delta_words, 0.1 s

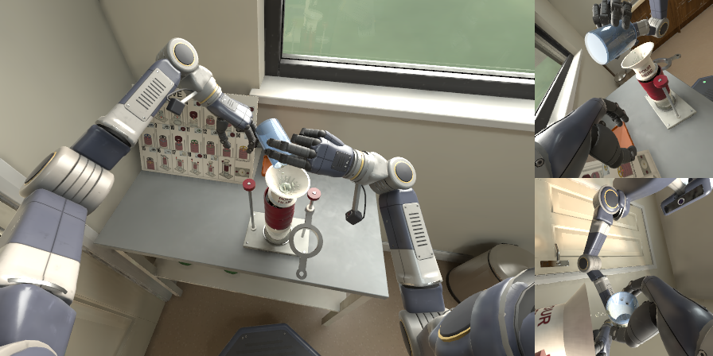R 22 336 336, -85 13 51, -44 -71 -55, 47, tips 16 14 124, 24 75 125, 6 77 126, -10 43 56, -22 42 51. L -76 440 456, 0 100 0, -99 0 17, 44, tips 15 -18 124, 24 -77 125, 6 -76 125, -10 -40 66, -21 -39 59. Base. Head -5 52. Camera 682, 0 79 62, 100 0 0

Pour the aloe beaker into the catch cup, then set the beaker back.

R right 1 up 1 near 4 tipaway 4 tipleft 2 close 15t500523496i499494499m500484495r500500500l500500500 L right 0 close 1t499500500i500499500m500500500r500500500l500499499 B500500500
